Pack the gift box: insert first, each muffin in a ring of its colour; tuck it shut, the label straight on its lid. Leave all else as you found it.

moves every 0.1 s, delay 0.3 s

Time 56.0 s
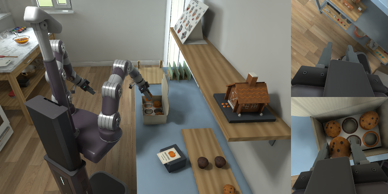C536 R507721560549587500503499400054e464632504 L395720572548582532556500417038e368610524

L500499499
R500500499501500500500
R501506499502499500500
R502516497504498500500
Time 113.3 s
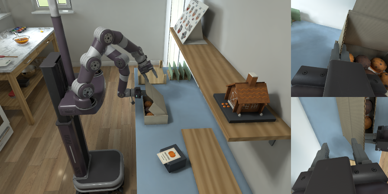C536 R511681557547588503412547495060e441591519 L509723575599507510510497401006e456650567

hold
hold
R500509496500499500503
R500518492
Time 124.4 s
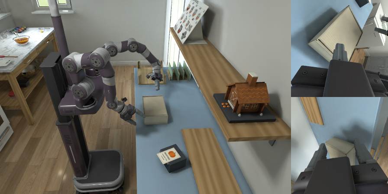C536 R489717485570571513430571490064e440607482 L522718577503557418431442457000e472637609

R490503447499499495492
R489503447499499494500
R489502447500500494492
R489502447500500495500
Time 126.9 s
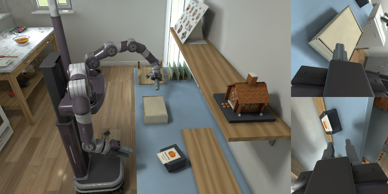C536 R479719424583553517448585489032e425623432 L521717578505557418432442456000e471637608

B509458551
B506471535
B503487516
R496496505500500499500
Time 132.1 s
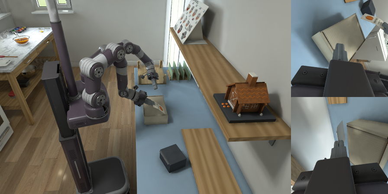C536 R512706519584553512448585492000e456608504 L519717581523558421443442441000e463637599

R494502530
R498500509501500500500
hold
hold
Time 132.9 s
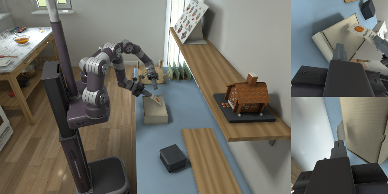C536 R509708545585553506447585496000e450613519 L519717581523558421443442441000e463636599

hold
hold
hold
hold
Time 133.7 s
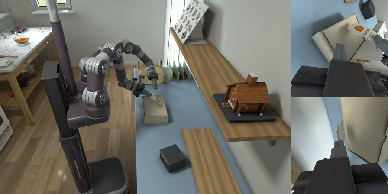C536 R509710545586551506449586496000e450615521 L519718578523557421443442442000e464636598

R491525499501500496500 L504507459
R491523499500499496500 L502510462
R494513499 L502514465499500499500
R497504499 L501515469
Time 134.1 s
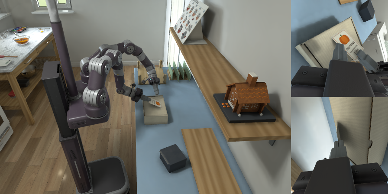C536 R506721546588546506454589497000e449626527 L521720562522558421443442441000e466634590

R499500499501500500500 L500510481500500500500
L500503493
hold
hold
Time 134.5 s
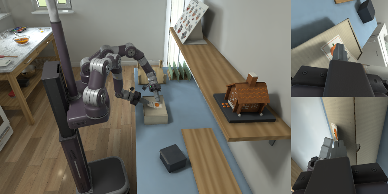C536 R505726546590544506456590497000e448633530 L522726548522557421443442442000e470637581

L499499499
L499501498
L499504498
L499505499
L499505499
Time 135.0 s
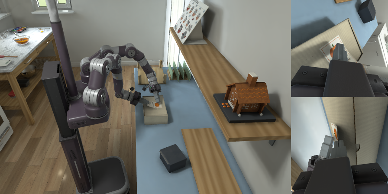C536 R505726546590544506456590496000e448634530 L522726548522557421443442442000e470637581

L500505499
L499499499
hold
L500498499
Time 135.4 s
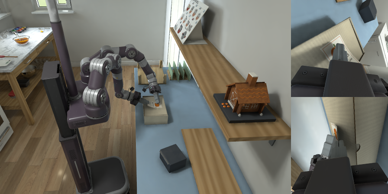C536 R505726546590544506456590497000e448633530 L522728547522557421443442442000e471639581

hold
hold
hold
R500496499500500500514 L500501499
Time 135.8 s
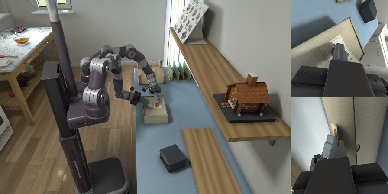C536 R505726546590544506456590497000e448633530 L522728547522557421443442442000e471639581

R498494499 L500503499
R489496498
R480498498 L499502499
R478496498500500503500
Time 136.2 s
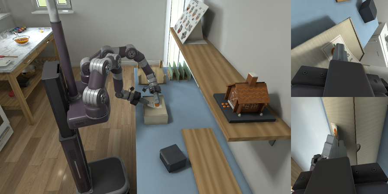C536 R505725546590544506456590497011e448633530 L522729547522557421443442442000e471639581

R485493498499500507500 L500500499
R499488499499500511500 L500493499
R512486500499500513486 L499485503
R526493501500500512500 L498484521
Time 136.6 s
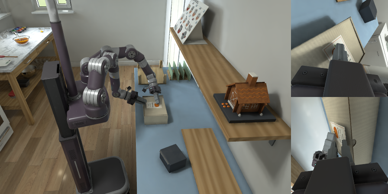C536 R498724546589545507455589497014e443631530 L522729547523557421443442442000e471640581

R535502502500500510500 L496488542
R539506502499500510500 L493498554
R539507503499500510500 L490509552
R538509503500500510500 L492517531
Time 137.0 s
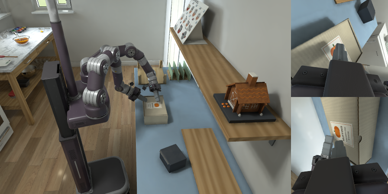C536 R503720546580560506441580495000e449620524 L522724551523557421443442442000e469636583

R534511501500500509500 L496519509
R527512499500500507500 L499513499
R520512499500500505500
R511508500 L499504498
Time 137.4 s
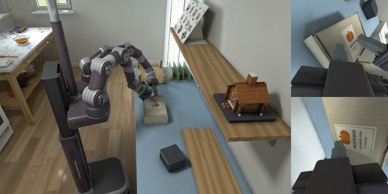C536 R520724548570571505429570494000e462620521 L519727571523557421443442442000e466641595

R503503500
hold
hold
hold
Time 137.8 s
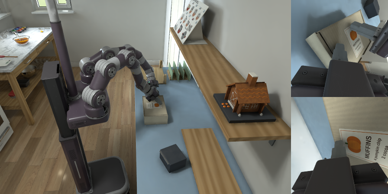C536 R529729548564576504424565494000e470624520 L519729571523557421443442442000e467644596

R500500499
R500501499
R500502499
R498501499
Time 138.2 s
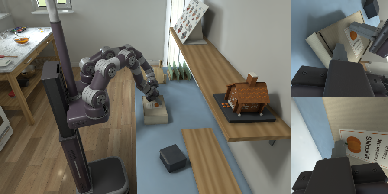C536 R529729548565576504424565494000e470624520 L519729571523556421443442442000e467644596

R490501498
R480502497
R472502496500500501500
R468501496
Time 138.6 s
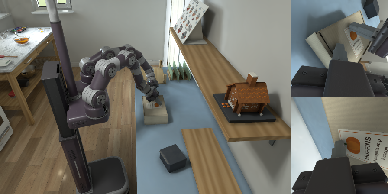C536 R527729548565576505424565494000e469624520 L519729571523556421443442442000e467644596

R468501496
R468501496
R467501496
R469501496
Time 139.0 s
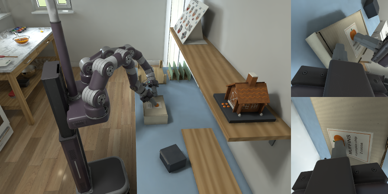C536 R517730547565576505424565494000e464623521 L519729571523556421443442442000e467644596

R481501497
R493500498
hold
hold
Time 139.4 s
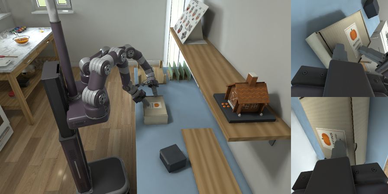C536 R503730546565576505424565494000e455621523 L519729571523556421443442442000e467644596

R500500499
hold
R505501499
R515501500
R525501501
R530500502
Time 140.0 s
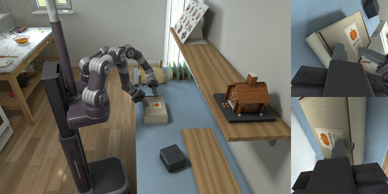C536 R503730546564577505424564494000e455621523 L519729571523556421443442442000e467644596

R532501501
R534501502
R533501502
R535501502
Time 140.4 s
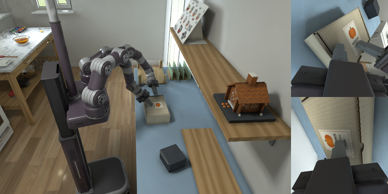C536 R513730546564577505424564494000e461622522 L519729572523557421443442442000e467644596

R528501501
R515501500
hold
hold
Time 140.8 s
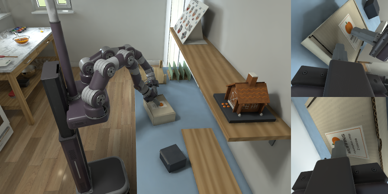C536 R526730547564577505423564494000e469624520 L519729571523557421443443442000e467644596

hold
R501482499 L496484498
R499465497500500500527 L495465501502500502530
R492461489500500502500 L491460512506498502500
R484466479500500504540 L485467522511496504540
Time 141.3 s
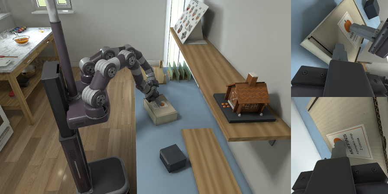C536 R528730547564577505423564494000e470625520 L519729571524556421443442442000e467644595

R480470473500500505534 L482473528514494505532
R480472469500501506540 L482476532515494506540
R480474468499501507533 L482477533515494506532
R481476470499501507500 L484478531514494505500
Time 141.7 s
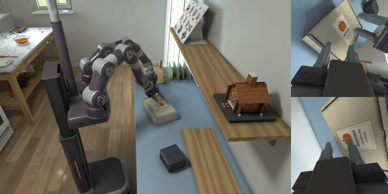C536 R526716543562579505422562494052e466611514 L516716577524564427447445435049e461628595

R487485481 L489486519509496503500
L495494506504499502500
R498500498
L501500500
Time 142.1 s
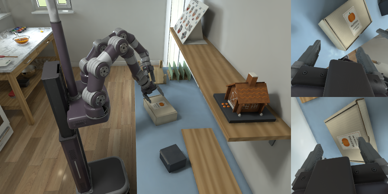C536 R518704531554584504416555494094e461597502 L509706590525579444458457420094e452613594

R500501499500500500460
R502508498500498500460
R505518497500495500460
R508527497500493500460
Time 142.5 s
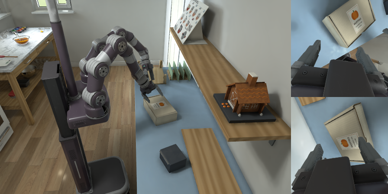C536 R517703529553584504416554494094e460596501 L508705592524581447459459419094e451611594

R509532497501493500460
R509534496501492500500
R508533496500492500500
R505529497500495500500
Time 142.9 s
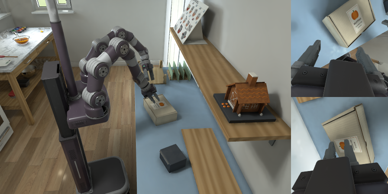C536 R519711529553585507416553489014e464601502 L507705592524581447459459419094e451611594

R501524498
R499518499
R499513500
R498507500
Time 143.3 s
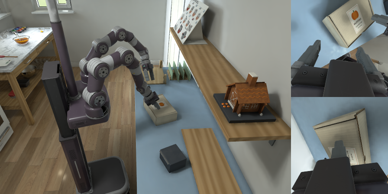C536 R523725528552585512417553481000e469614502 L508705592524581447459459419094e451611594

R495503499501501500500
R487503500500505500500
R477503500500510500500
R470503500500513501500
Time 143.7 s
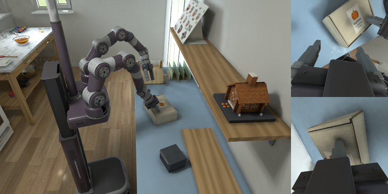C536 R523731528552585512418553481000e470619503 L508705592524581447459459419094e451611594

R466503500500514501500
R467503501500514501500 L499499499
R471503501500513502500
R482503501500508502500
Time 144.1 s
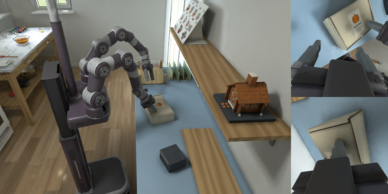C536 R515731528554584506417555492000e466618507 L508705592524581447459459419094e451611594

R492503499
hold
hold
R498484498
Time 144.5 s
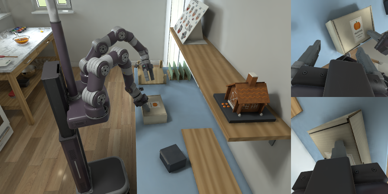C536 R505731529554584496416554507000e460617514 L507705592524581447459459419094e451611594

R498467496500499501527
R497461489500498500500
R495464479500497500540
R494467472500496500533
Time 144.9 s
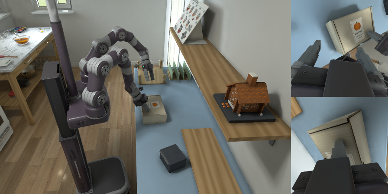C536 R504726529554584496416554507003e458611511 L508705592524581447459459419094e451611594

R493470468499496501538
R493471467499496500500
R494472470500496500500
R495482481500497500500
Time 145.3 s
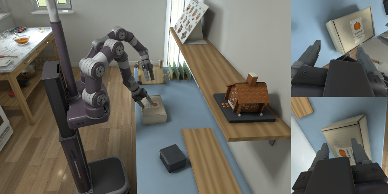C536 R503713522554584499416554503060e454601501 L507705592524581447459459419094e451611594

hold
R499499498
hold
hold
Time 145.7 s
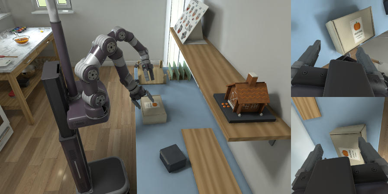C536 R500703511554584502416554498094e448592488 L507705592524581447459459419094e451611594

hold
hold
hold
hold
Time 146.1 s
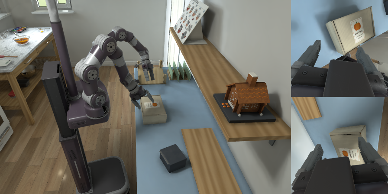C536 R500703510553585502415553498094e448592488 L508705592524581447459459419094e451611594

hold
hold
hold
hold
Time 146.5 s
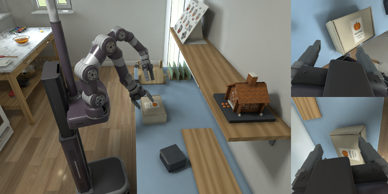C536 R500703510553584502416553498094e448592488 L508705592524581447459459419094e451611594

hold
hold
hold
hold
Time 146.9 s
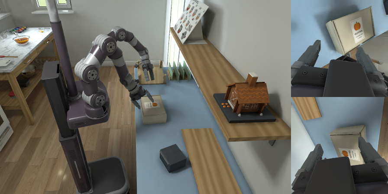C536 R500703510553584502416553498094e448592488 L508705592524581447459459419094e451611594

done
